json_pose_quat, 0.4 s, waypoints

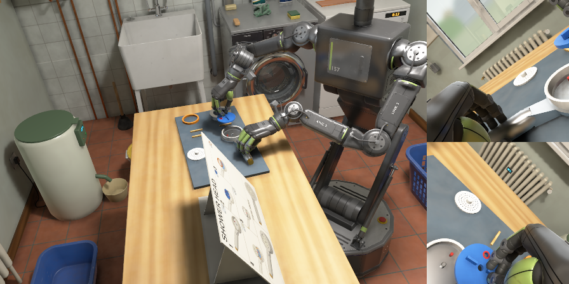R 430 -340 958, 1 0 -100, 91 -41 1, 0, tips 15 40 124, 24 55 125, 6 55 125, -10 43 56, -22 42 51. L 508 -171 897, 43 -25 -87, -76 42 -49, 19, tips 15 -29 124, 22 -63 126, 4 -63 125, -12 -62 121, -27 -58 110. Base. Camera 1352 601 1766, -54 -60 -58, -69 72 -10
{"right": {"position": [0.430, -0.340, 0.958], "rotation": [0.002, 0.839, 0.545, 0.005], "gripper": 0.000, "thumb": [0.015, 0.040, 0.124], "index": [0.024, 0.055, 0.125], "middle": [0.006, 0.055, 0.125], "ring": [-0.010, 0.043, 0.056], "little": [-0.022, 0.042, 0.051]}, "left": {"position": [0.508, -0.171, 0.897], "rotation": [0.126, -0.490, 0.833, -0.221], "gripper": 0.019, "thumb": [0.015, -0.029, 0.124], "index": [0.022, -0.063, 0.126], "middle": [0.004, -0.063, 0.125], "ring": [-0.012, -0.062, 0.121], "little": [-0.027, -0.058, 0.110]}, "base": [0.000, 0.000, 0.000]}

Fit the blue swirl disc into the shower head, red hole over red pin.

{"right": {"position": [0.425, -0.337, 0.958], "rotation": [0.002, 0.862, 0.508, 0.001], "gripper": 0.001, "thumb": [0.016, 0.051, 0.120], "index": [0.022, 0.050, 0.123], "middle": [0.006, 0.050, 0.123], "little": [-0.021, 0.041, 0.052]}, "left": {"position": [0.508, -0.171, 0.894], "rotation": [0.128, -0.491, 0.834, -0.217], "gripper": 0.004, "thumb": [0.018, -0.055, 0.114], "index": [0.021, -0.046, 0.119], "middle": [0.004, -0.054, 0.122], "ring": [-0.012, -0.059, 0.121], "little": [-0.027, -0.059, 0.110]}}
